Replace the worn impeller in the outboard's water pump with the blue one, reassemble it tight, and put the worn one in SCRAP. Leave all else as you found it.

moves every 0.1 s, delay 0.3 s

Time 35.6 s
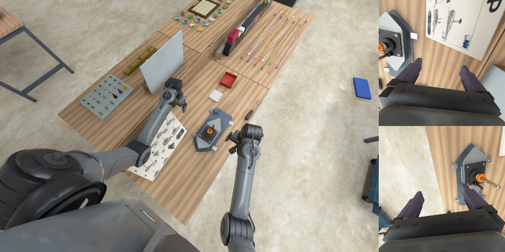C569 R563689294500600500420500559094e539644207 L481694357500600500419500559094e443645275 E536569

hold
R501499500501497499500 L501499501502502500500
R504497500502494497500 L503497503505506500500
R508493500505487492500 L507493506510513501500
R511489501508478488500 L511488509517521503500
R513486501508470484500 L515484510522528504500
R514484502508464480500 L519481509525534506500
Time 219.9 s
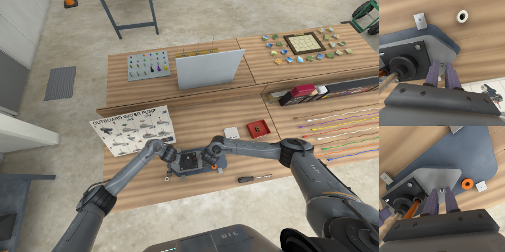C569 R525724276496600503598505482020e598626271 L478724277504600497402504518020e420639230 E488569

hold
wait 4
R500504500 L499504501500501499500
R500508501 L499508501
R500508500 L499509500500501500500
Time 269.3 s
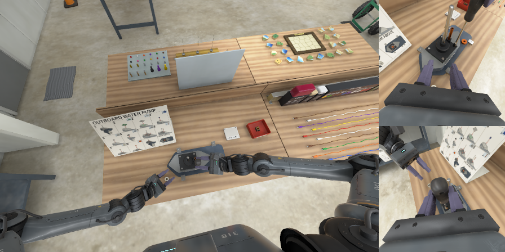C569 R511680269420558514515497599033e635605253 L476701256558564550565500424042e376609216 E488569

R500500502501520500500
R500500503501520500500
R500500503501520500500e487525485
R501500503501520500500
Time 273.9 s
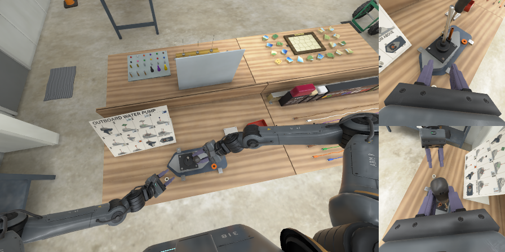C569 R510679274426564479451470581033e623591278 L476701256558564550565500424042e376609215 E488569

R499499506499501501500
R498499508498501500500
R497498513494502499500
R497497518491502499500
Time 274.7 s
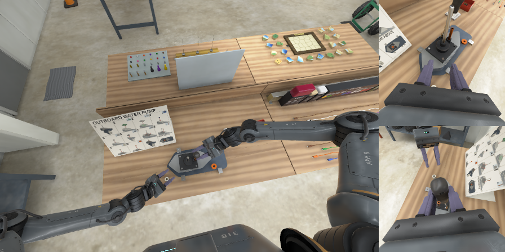C569 R509680280426562473453481586033e619591281 L476701256558564550565500424042e376609215 E488569

R498500506
hold
R500500501
hold
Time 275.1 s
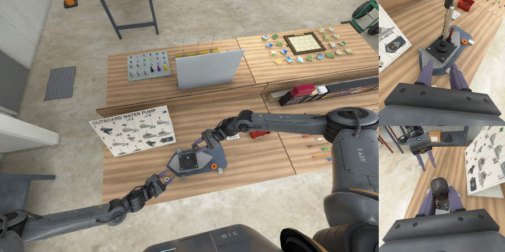C569 R508680287426558466456497590033e615592284 L476701256558564550565500424042e376609215 E488569

R500500501500501501500
R500500501501504501500
R500500501501509501500
R499500501501514501500
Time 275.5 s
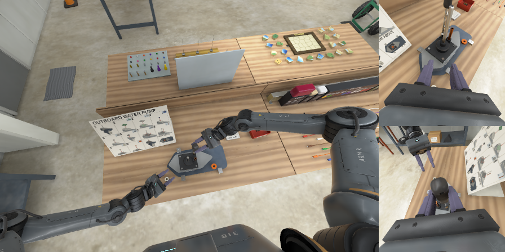C569 R508680288426558466457498590033e615592284 L476701256558564550565500424042e376609216 E488569

R499500501501517500500
R499500502501518501500
R500500502500518501500
R499500502501518501500
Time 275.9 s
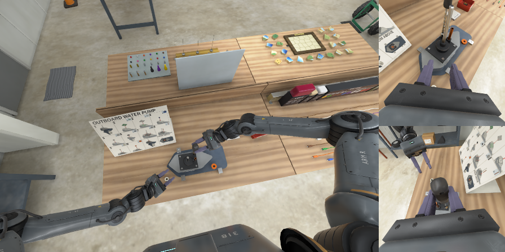C569 R508680288423558475468497595033e619593281 L476701256558564550565500424042e376609216 E488569

R499500502501518501500e510504488
R500500502501519501500
R499500502501519501500
R499500502501519501500
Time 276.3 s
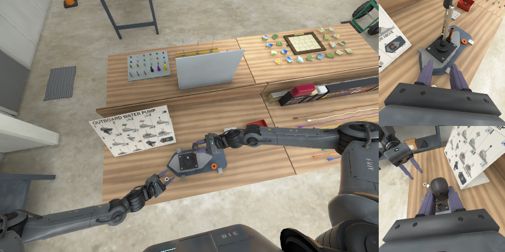C569 R508680288419558496493497600033e625596274 L476701256558564550565500424042e376609216 E488569

R500500502501519501500
R500500502501518501500
R500500502501519501500
R499500502501519501500
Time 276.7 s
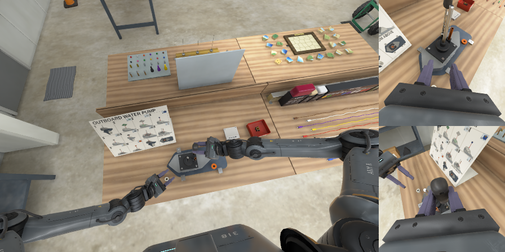C569 R508680288421558518520497598033e627599269 L476702256558564550565500424042e376609216 E488569

R500499502501519501500
R500499502501519501500
R500499503501519501500
R500499503501519501500e483526494
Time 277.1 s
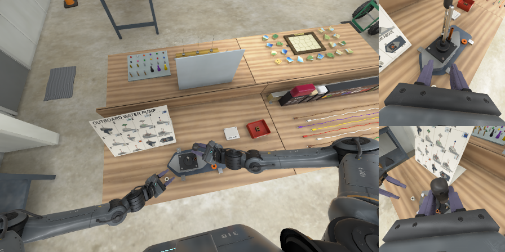C569 R508680288428558538545498589033e627605265 L476702256558564550565500424042e376609216 E488569

R500499503501519501500
R500499503501519501500
R500499503501519501500
R500499502501517501500
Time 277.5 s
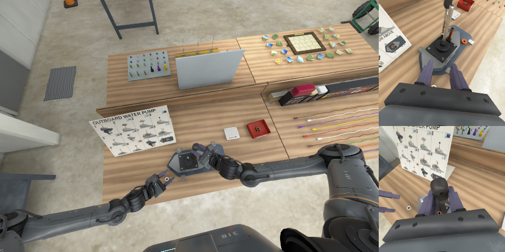C569 R509680289440558555567498574033e622614262 L476701256558564550565500424042e376609216 E488569

R500499502501514501500
hold
R500499502501504501500
hold
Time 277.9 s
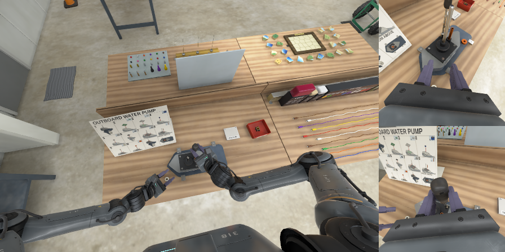C569 R509680289456559568583497556033e613627258 L476701256558564550565500424042e376609216 E488569

hold
R499497502501497500500
R499493502501493500500
R499485501502493501500
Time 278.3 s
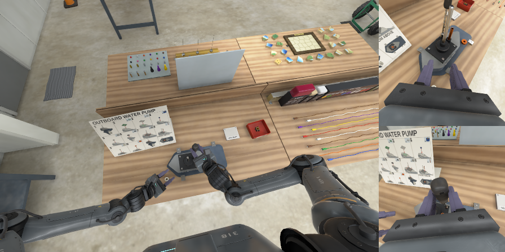C569 R509680289459559570586498551033e610630256 L476702256558564550565500424042e376609216 E488569

R497481500502494500500
R491485500500489500500
R486491503500482500500
R483495504500477500500
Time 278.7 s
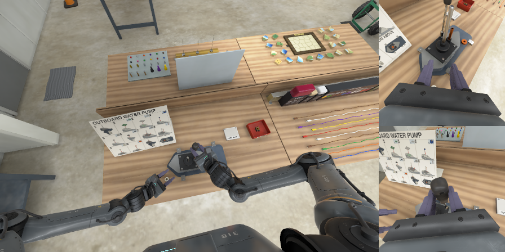C569 R509677290455557568582497557033e614625258 L476702256558564550565500424042e376609215 E488569

R481498502499474500500
R482500499500474499500e504469523
R483501496501474497500e498476522
R483502489503474496500
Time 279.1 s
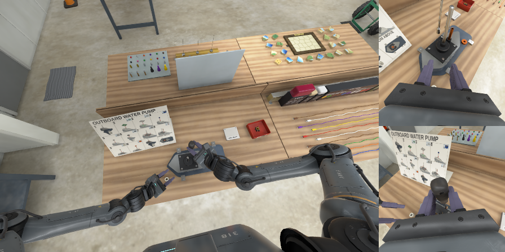C569 R503672290440557556566497575033e620615265 L476702256558564550565500424042e376609215 E488569

R484504483505475495500
R484505478507476495500
R484506477508476495500
R484505476509476496500
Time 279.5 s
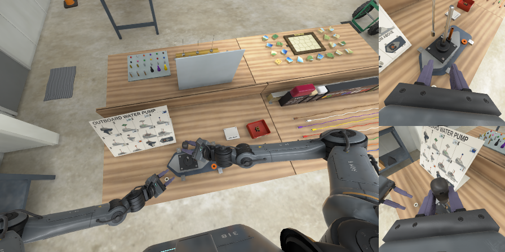C569 R495672288425558530533493594033e620605273 L476702256558564550565500424042e376609215 E488569

R485505477510477497500
R487505478509479497500
R488504480508482498500
R493502489505489499500
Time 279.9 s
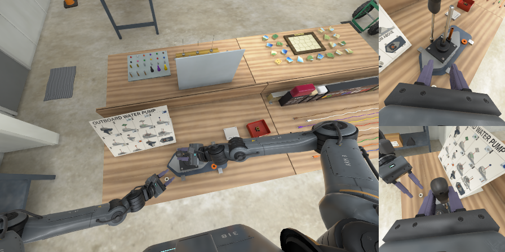C569 R488675278422562509496480598033e613604280 L476701256558564550565500424042e376609215 E488569

R498501496501496500500
hold
hold
hold
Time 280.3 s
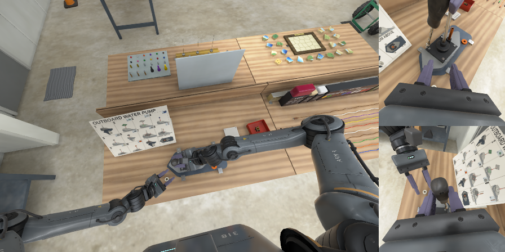C569 R483677270423564496471470591033e606604284 L476701256558564550565500424042e376609215 E488569

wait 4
R500499500
hold
hold
hold
R502505500500501500500
R505511500500502500500
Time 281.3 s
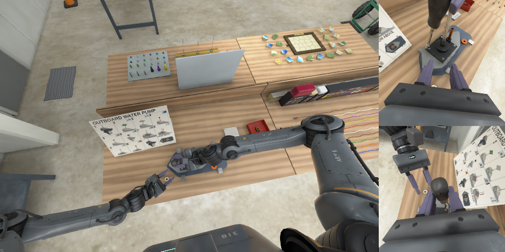C569 R483677270423564496470470591033e606604284 L476701256558564550565500424042e376609215 E488569

R505511500499502500500
R502508501
R500504503500501500500
R500501504500502500500
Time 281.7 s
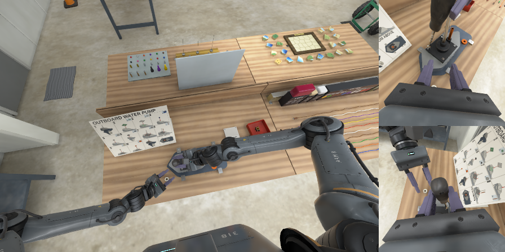C569 R484680270423564497472471591033e607605283 L476702256558564550565500424042e376609215 E488569

R500499505
R501499508498501501500
R502498514494501501500
R502497518491502501500
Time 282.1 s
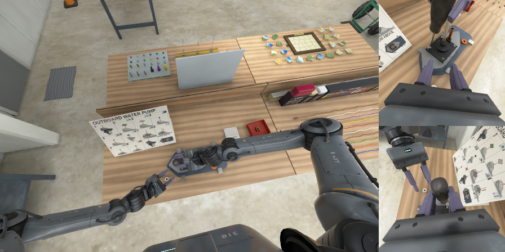C569 R484681271423564498474472592033e607606282 L476702256558564550565500424042e376609215 E488569

R501497521489503501500e498491506
R501498521488503501500
R502499517490503501500
R502500512493503501500
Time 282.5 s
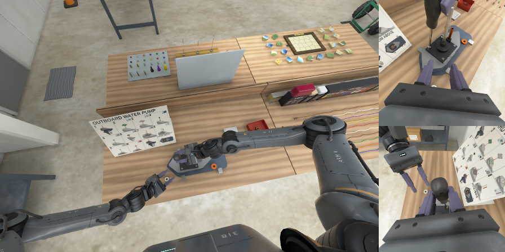C569 R485680277422561491476484596033e608604283 L476701256558564550565500424042e376609215 E488569

R501500506
R500500502
hold
R500500501500500500500
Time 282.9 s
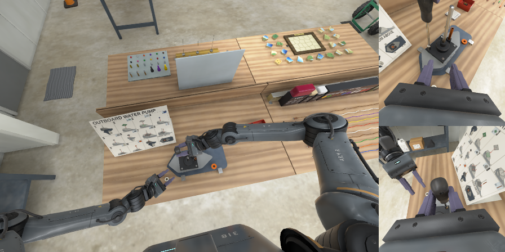C569 R486680284420558485480498598033e607602285 L476702256558564550565500424042e376609216 E488569

hold
hold
R500500500501505500500
R500500500501510500500
